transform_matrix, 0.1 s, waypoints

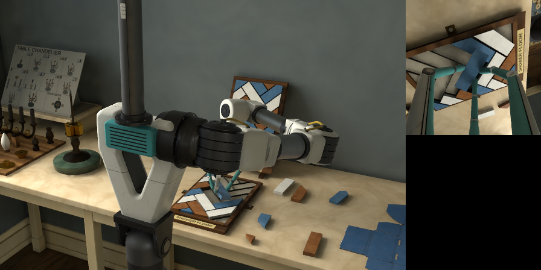R 485 8 57, -12 12 -99, -69 70 17, 34, tips 0 -30 199, 15 14 197, -15 14 197. Base. Camera -945 -665 916, 82 42 -38, 46 -89 0
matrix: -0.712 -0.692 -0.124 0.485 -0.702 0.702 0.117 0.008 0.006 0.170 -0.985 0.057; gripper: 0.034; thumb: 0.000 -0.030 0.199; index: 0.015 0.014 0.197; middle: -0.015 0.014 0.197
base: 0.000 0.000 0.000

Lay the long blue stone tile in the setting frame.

matrix: -0.683 -0.718 -0.132 0.480 -0.730 0.670 0.134 0.041 -0.007 0.188 -0.982 0.053; gripper: 0.020; thumb: 0.000 -0.014 0.195; index: 0.008 0.004 0.194; middle: -0.008 0.004 0.194
